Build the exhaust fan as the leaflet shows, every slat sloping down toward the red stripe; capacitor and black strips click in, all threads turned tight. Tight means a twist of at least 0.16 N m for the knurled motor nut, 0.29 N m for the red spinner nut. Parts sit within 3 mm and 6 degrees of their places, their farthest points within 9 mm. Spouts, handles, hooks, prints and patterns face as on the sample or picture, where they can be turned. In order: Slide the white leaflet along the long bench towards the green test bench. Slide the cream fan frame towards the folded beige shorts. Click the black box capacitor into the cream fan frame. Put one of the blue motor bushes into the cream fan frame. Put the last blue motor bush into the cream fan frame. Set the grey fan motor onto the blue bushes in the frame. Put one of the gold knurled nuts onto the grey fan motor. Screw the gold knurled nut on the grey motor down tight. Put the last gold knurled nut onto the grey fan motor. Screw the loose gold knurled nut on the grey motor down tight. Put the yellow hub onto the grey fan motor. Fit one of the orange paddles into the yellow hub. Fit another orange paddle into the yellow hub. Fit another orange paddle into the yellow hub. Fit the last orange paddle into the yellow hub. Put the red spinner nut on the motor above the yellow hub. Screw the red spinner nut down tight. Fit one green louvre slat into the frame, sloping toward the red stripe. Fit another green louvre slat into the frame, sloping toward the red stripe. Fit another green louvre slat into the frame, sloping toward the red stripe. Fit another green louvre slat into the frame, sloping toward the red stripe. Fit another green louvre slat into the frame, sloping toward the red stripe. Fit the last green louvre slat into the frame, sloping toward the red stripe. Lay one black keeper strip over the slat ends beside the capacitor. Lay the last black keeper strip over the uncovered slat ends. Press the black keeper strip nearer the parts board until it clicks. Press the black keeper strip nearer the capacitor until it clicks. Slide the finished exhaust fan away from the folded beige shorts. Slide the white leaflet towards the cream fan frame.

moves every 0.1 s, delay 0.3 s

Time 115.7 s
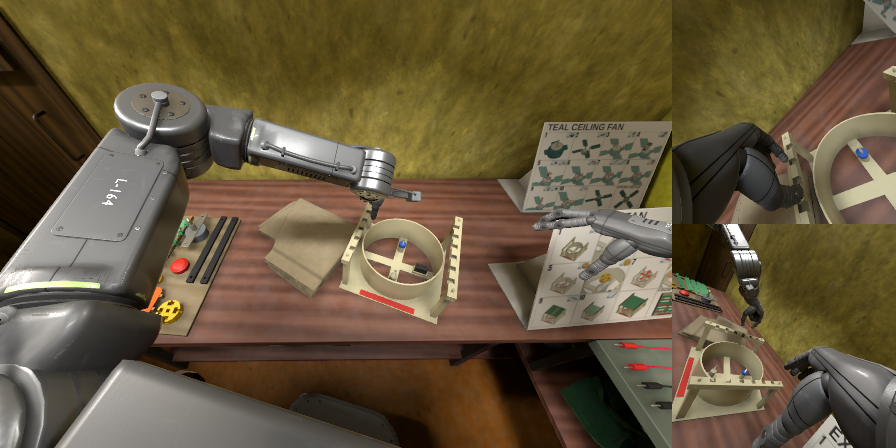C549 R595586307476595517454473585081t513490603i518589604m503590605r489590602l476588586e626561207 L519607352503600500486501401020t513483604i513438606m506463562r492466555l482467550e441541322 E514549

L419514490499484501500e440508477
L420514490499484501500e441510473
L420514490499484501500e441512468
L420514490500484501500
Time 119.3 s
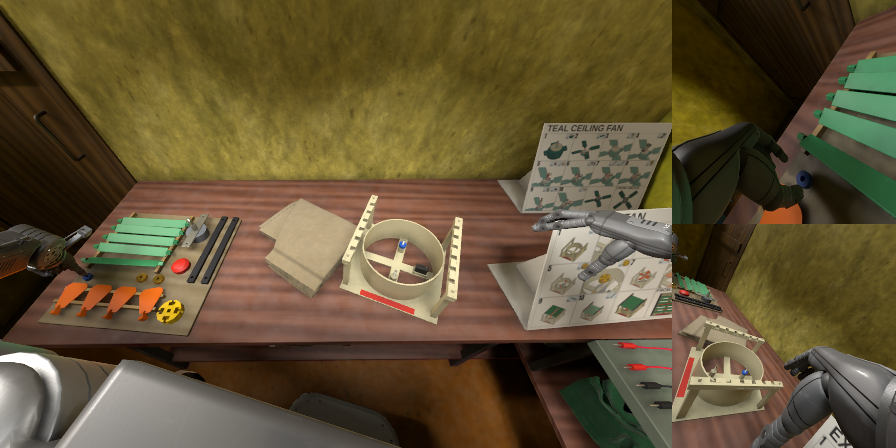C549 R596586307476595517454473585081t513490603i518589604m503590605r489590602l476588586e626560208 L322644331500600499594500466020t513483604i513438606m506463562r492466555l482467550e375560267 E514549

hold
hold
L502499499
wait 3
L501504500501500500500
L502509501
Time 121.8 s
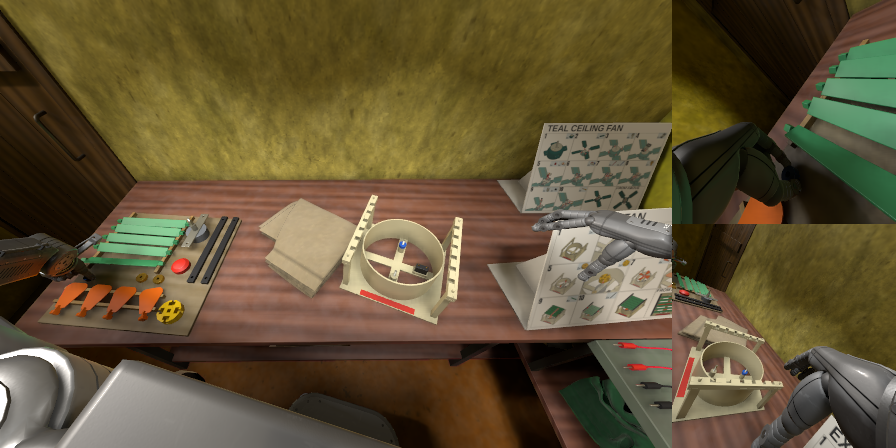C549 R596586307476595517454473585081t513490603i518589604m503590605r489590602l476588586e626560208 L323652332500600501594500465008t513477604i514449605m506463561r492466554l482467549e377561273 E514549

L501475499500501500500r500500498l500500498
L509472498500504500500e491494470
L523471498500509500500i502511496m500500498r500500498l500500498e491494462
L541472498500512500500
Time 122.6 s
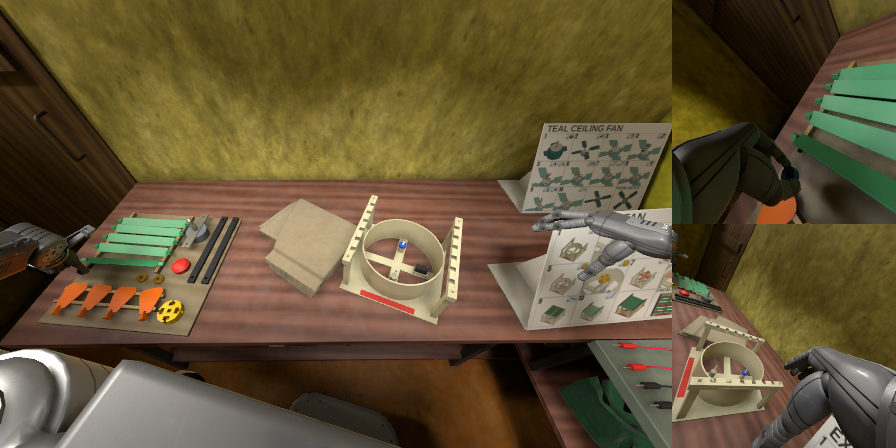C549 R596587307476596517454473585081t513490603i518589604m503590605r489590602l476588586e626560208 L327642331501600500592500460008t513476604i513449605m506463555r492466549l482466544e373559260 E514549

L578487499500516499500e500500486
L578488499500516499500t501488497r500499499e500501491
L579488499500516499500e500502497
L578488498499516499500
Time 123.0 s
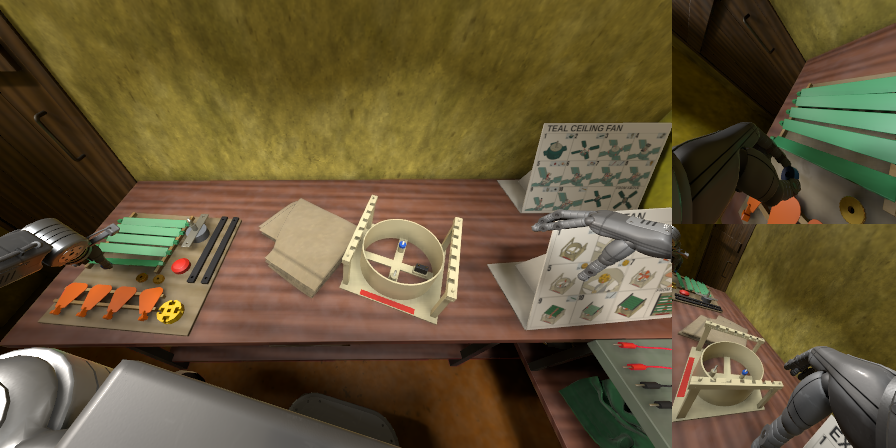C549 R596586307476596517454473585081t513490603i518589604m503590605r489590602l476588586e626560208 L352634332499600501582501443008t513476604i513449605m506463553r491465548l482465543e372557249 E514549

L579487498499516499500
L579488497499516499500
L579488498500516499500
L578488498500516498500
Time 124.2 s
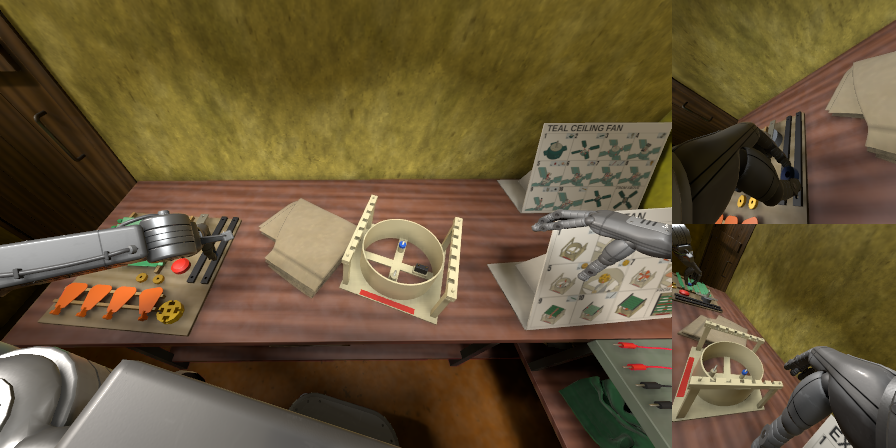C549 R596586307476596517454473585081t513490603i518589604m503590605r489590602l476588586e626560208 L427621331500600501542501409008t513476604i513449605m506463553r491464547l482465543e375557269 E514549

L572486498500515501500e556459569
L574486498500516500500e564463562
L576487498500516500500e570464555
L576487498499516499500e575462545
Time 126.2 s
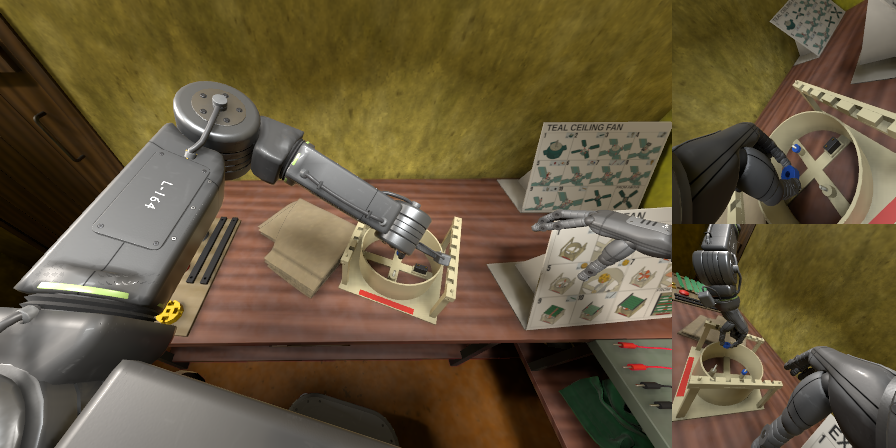C549 R595587307476595517455473585081t513490603i518589604m503590605r489590602l476588586e625560207 L538618329499600499454499411008t514476604i513449605m506463553r491464547l482465543e459544322 E514549

L498515499501501499500
L498507499
hold
hold
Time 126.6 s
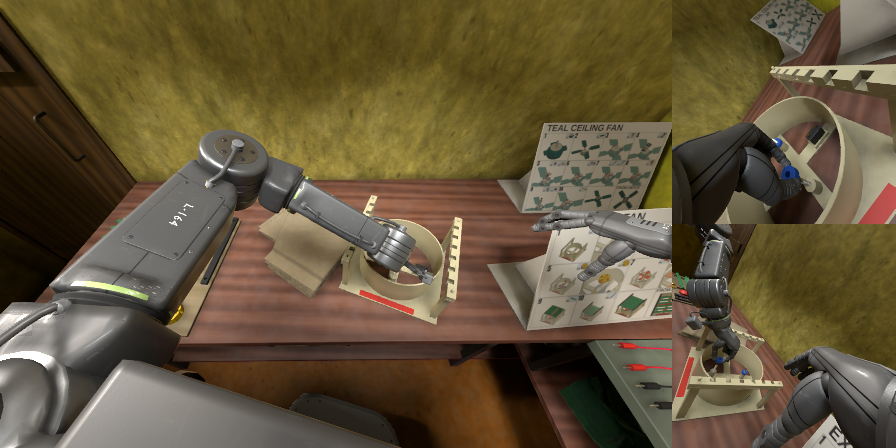C549 R595587307476595517454473585081t513490603i518589604m503590605r489590602l476588586e626561207 L539635329500600499445499416008t514476604i513449605m506463553r491464547l482465543e458558323 E514549

hold
hold
hold
hold
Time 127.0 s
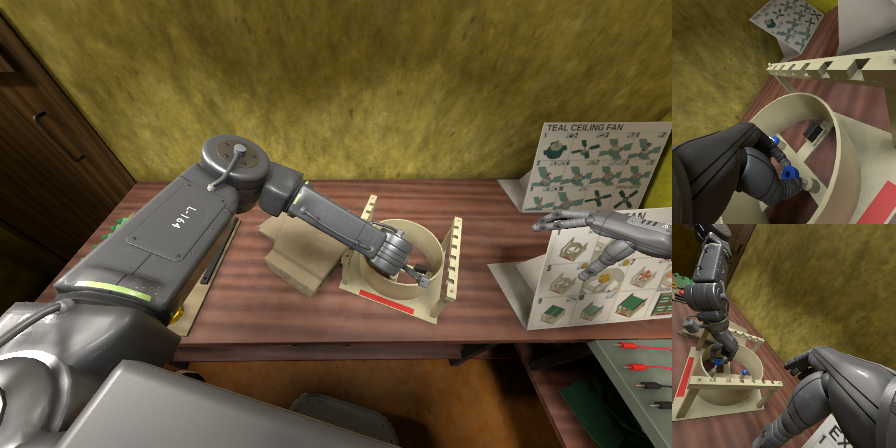C549 R595586307476595517454473585081t513490603i518589604m503590605r489590602l476588586e626561207 L539637329501600500445500417008t514476604i513449605m506463553r491464547l482465543e458559323 E514549

hold
L498499500
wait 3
L498500499
L498502500
L498505500e496509500
L499507500500501499500e497514499
L499507499e497515499
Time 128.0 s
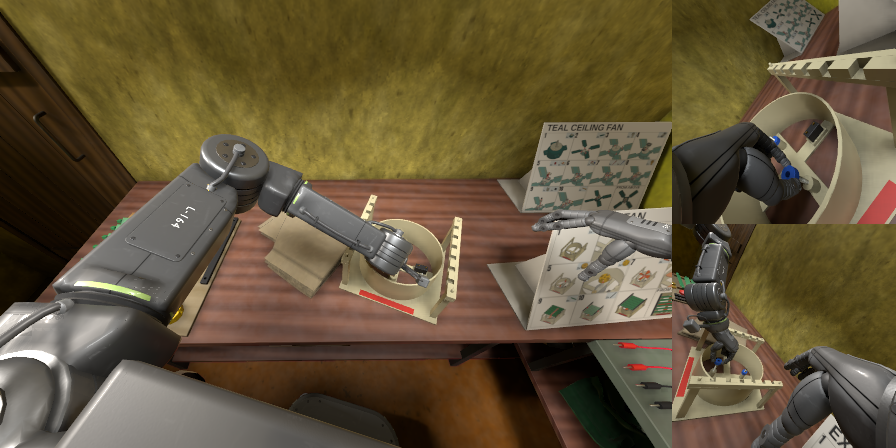C549 R595586307476595517454473585081t513490603i518589604m503590605r489590602l476588586e625561207 L539637329501600500445500417008t514476604i513449605m506463553r491464547l482465543e458559323 E514549

L499507499e498512499
L499507499e499511499
L499507499
L499499499
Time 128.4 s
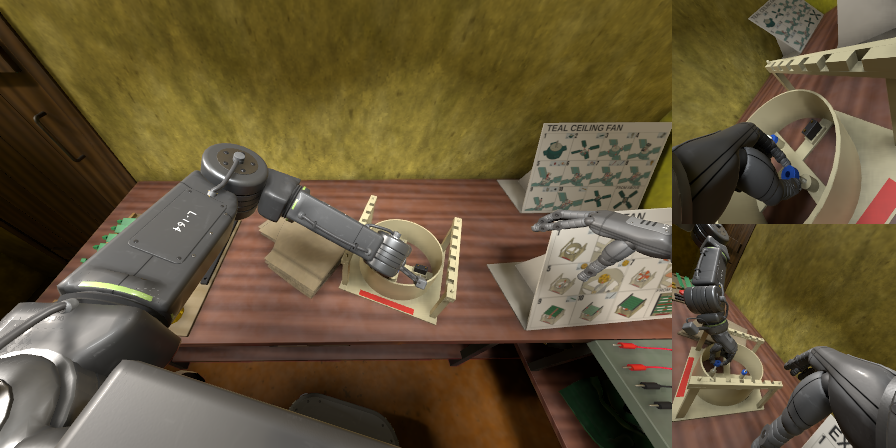C549 R595587307476595517454473585081t513490603i518589604m503590605r489590602l476588586e625561207 L538639329501600500444500417008t514476604i513449605m506463553r491464547l482465543e457562323 E514549

hold
hold
hold
hold
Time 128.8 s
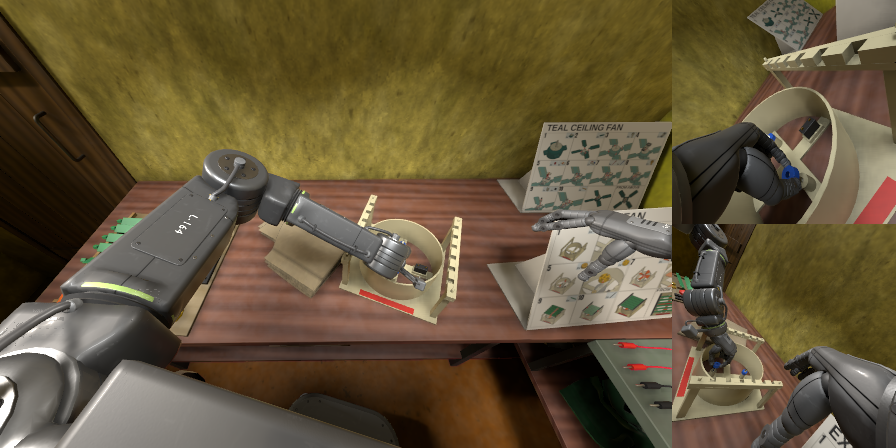C549 R595586307476595517454473585081t513490603i518589604m503590605r489590602l476588586e625561207 L539640329501600500444500417007t514476604i513449605m506463553r491464547l482465543e456565322 E514549

hold
L499496500t499493498i500507498
L499494499t499496499i500504499m500500501
Lm500500502r500500501l500500501
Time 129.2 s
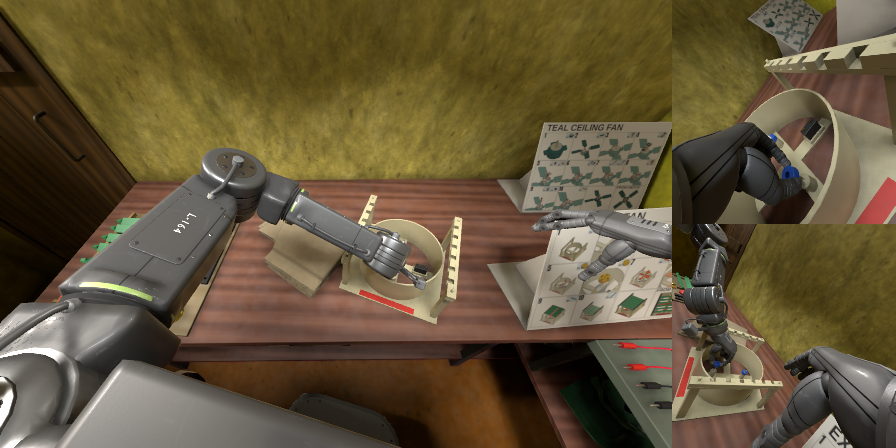C549 R595586307476595517454473585081t513490603i518589604m503590605r489590602l476588586e625561207 L538639329501600500444501417007t514476604i513449605m506463553r491464547l482465543e456564323 E514549

Lr500500502
Lm500500502l500500502
hold
L499499500
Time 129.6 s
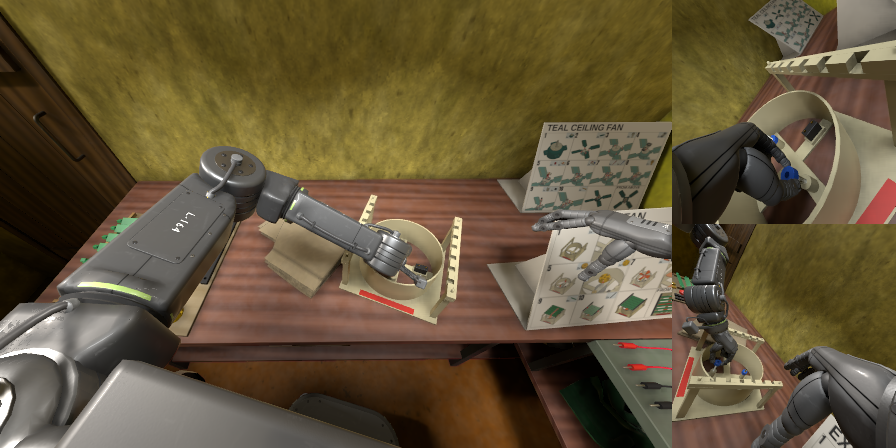C549 R595586307476595517454473585081t513490603i518589604m503590605r489590602l476588586e626561207 L539638329501600500444501417008t513476604i513448605m506463554r491465548l482465543e456563323 E514549

Le503496500
hold
hold
hold
hold
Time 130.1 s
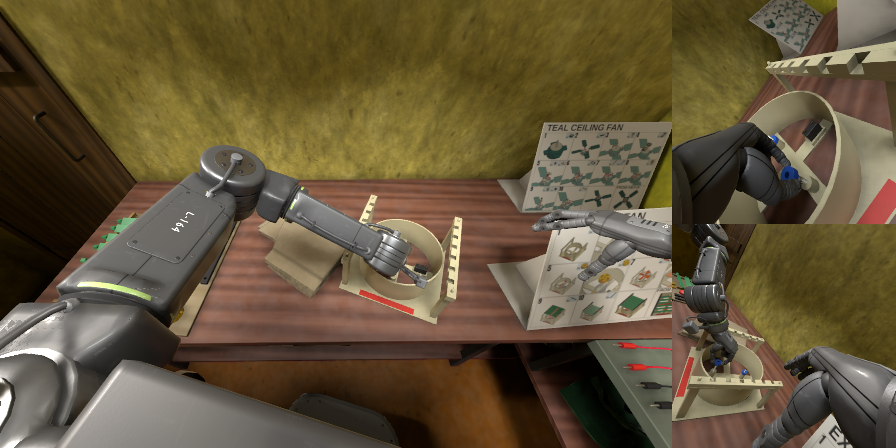C549 R595587307476595517454473585081t513490603i518589604m503590605r489590602l476588586e625561207 L539638329501600500444501417008t513477604i513448605m506463556r491464549l481465545e456563323 E514549

hold
L500500498501500501500
L501501498
L501504498
L500506499
L499507499
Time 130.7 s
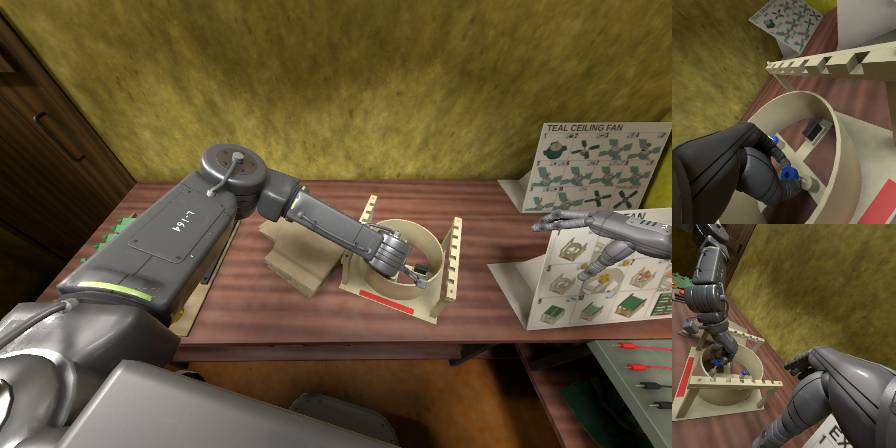C549 R595587307476595517454473585081t513490603i518589604m503590605r489590602l476588586e626561207 L539638329501600500444501417008t513477604i513448605m506463556r491464549l481465545e457562323 E514549

L498506499
L498506499501500500500
L499507499
L499507499
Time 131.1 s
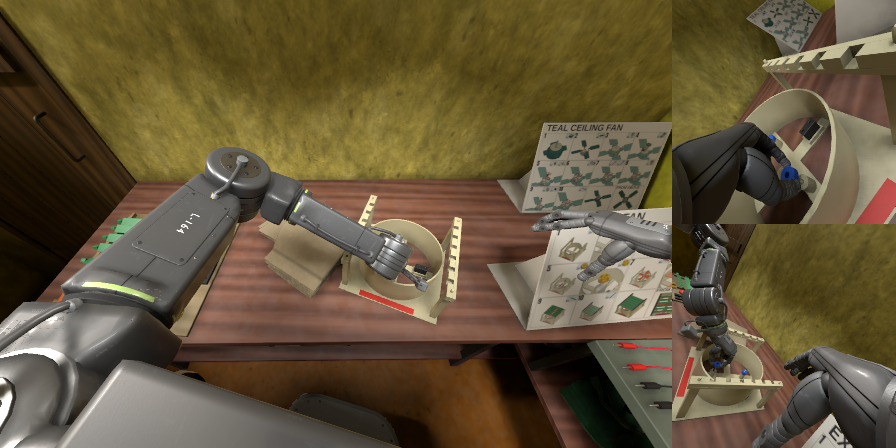C549 R595587307476595517454473585081t513490603i518589604m503590605r489590602l476588586e625561207 L539640329500600501444501417008t513477604i513448605m506463556r491464549l481465545e458564322 E514549

L499507499
L499507499
L499507500
L499507499
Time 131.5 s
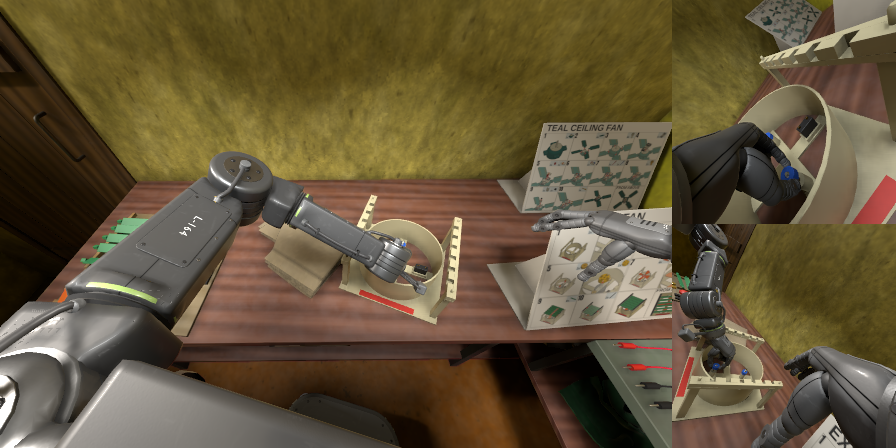C549 R595587307476595517454473585081t513490603i518589604m503590605r489590602l476588586e625561207 L539643329500600501444501417008t513477604i513448605m506463556r491464549l481465545e458565322 E514549

L499506499
hold
hold
hold
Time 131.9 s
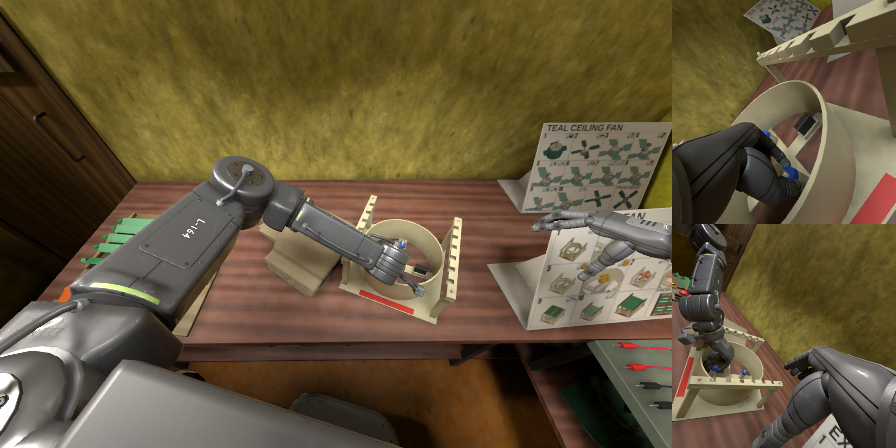C549 R595587307476595517454473585081t513490603i518589604m503590605r489590602l476588586e625561207 L539645329500600501444501417008t513477604i513448605m506463556r491464549l481465545e458567322 E514549

hold
Lt500498499i500502499
Lt500499500i500501500
Lt500501500i500499500
Lt500502500i500498500
Lt500502500i500498500
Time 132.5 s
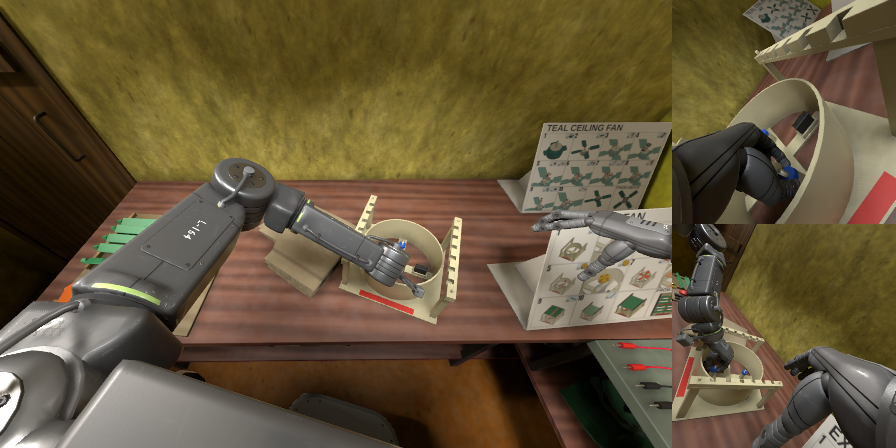C549 R595587307476595517454473585081t513490603i518589604m503590605r489590602l476588586e625561207 L539646329500600501444501417009t513477604i513448605m506463556r491464549l481465545e459568322 E514549

Lt500503500i500497500
Lt500505500i500493500m500500502r500500502l500501502
Lt500504500m500501504
Li500495500m499500505l501501503
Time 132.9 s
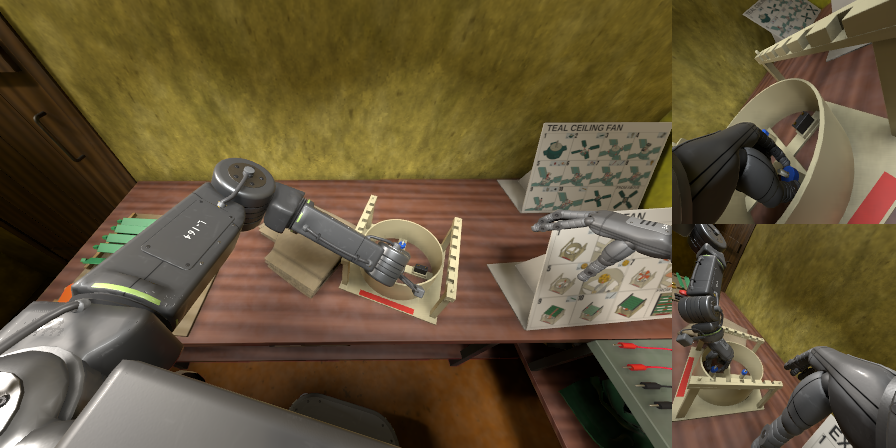C549 R595587307476595517454473585081t513490603i518589604m503590605r489590602l476588586e625561207 L539646329500600501444501417012t513479604i513446605m506463556r491464549l481465545e459568322 E514549

Lm499500504r500500502l501501502
L499496499l501501502
L499488499r500500502
L499479500m500500501l500500501e497484503
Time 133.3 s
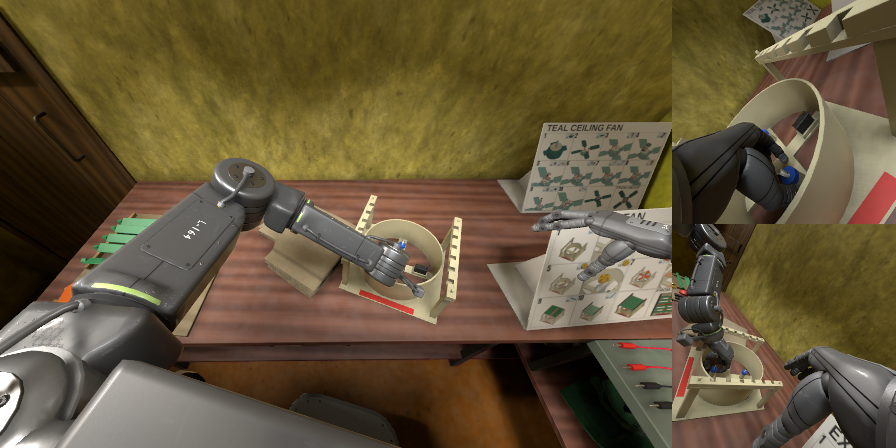C549 R595587307476595517454473585081t513490603i518589604m503590605r489590602l476588586e625561207 L539646329500600501444501417019t513483604i513439605m506463560r491465551l482466547e459568322 E514549

L499471499l500500501e498480503
L499461500r500501501e497474503
L499449499500499500500e494468503
Re500499500 L496438500499498500500e491460502
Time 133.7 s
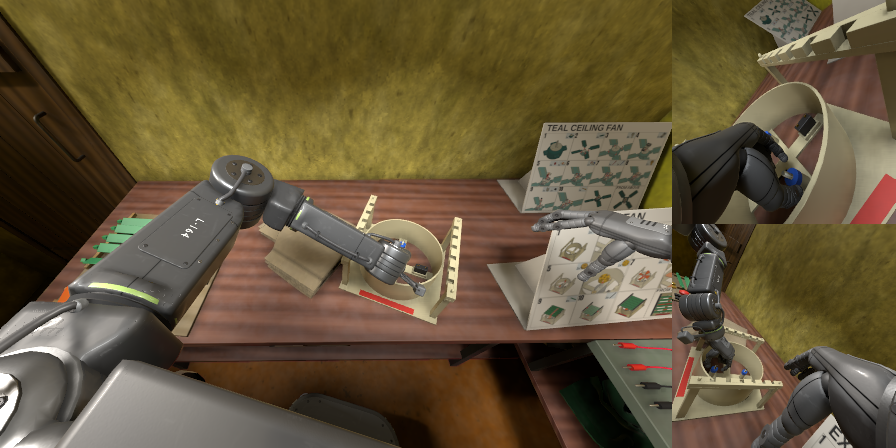C549 R595587307476595517454473585081t513490603i518589604m503590605r489590602l476588586e625561207 L539643329500600501444501417020t513483604i513438605m505463562r491465553l482467549e458566322 E514549

L492431500499498500500r500501501e485456501
L481432503499498500500e476456499
L464442508500498500500
L448457513500497500500t500505500i500495500
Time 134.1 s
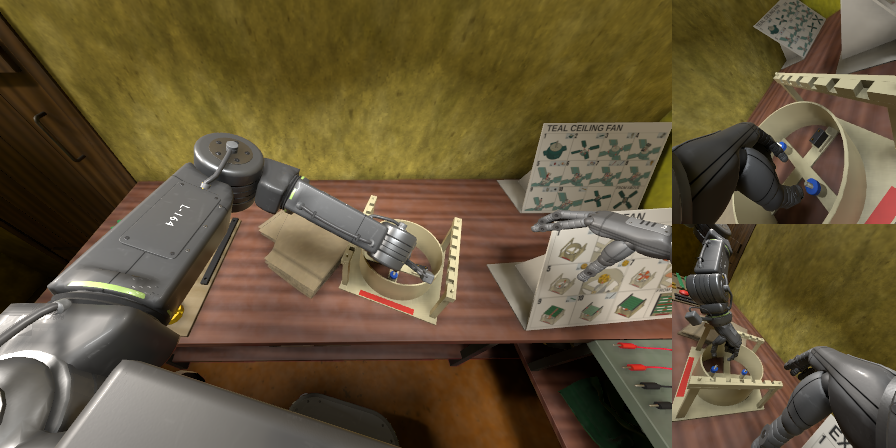C549 R595587307476595517454473585081t513490603i518589604m503590605r489590602l476588586e625561207 L539629329500600501445501417020t513483604i513438605m505463562r492466554l482467550e456556323 E514549

L435476517t500511500i500489500
L427492518t500515500i500485500e429494487
L424503519499498501500t500514500i500487500e427499482
L424508518499498501500e429504477
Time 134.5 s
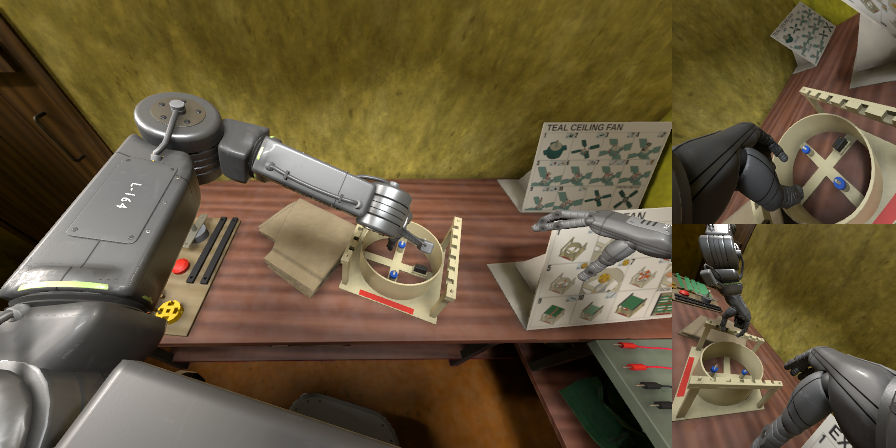C549 R595587307476595517454473585081t513490603i518589604m503590605r489590602l476588586e625561207 L530609331501600501447501415022t513484604i513437605m505463562r492466555l482467550e444544323 E514549

L424510518499497501500e432509472
L424510518e433509466
L424510518500498500500e436510461
L424510518500498500500e442511458
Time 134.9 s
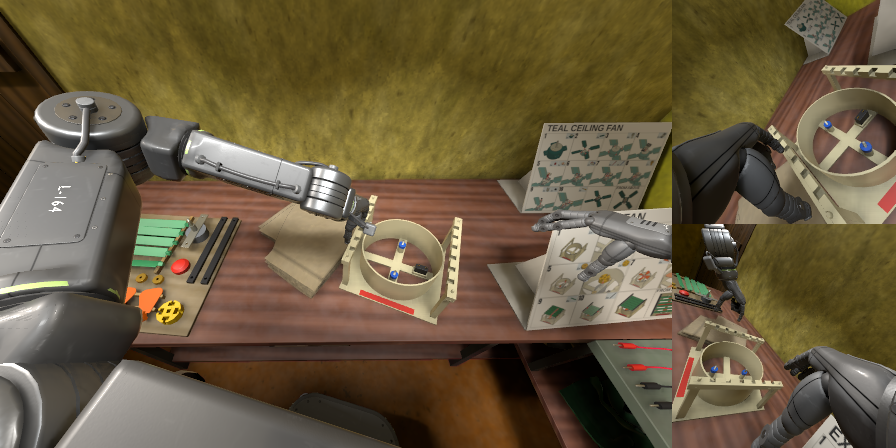C549 R595587307476595517454473585081t513490603i518589604m503590605r489590602l476588586e626561207 L507608338501600501449501414046t512501605i513420606m505463562r492466555l482467550e421543318 E514549

L425510518500498500500e448512456
L425510518500498501500e454512455
L425510518500498501500e460513455
L425509518500498501500e467512457
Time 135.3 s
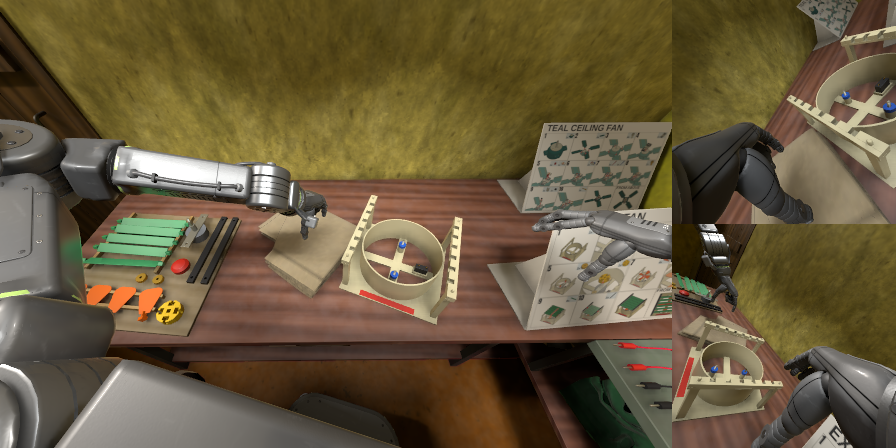C549 R596587307476595517454473585081t513490603i518589604m503590605r489590602l476588586e626561207 L483611344501600500451501413048t513502604i513420606m505463562r492466555l482467550e400546306 E514549

L425510518500497500500
L425509519
L425510519500498500500
L425510519500498501500
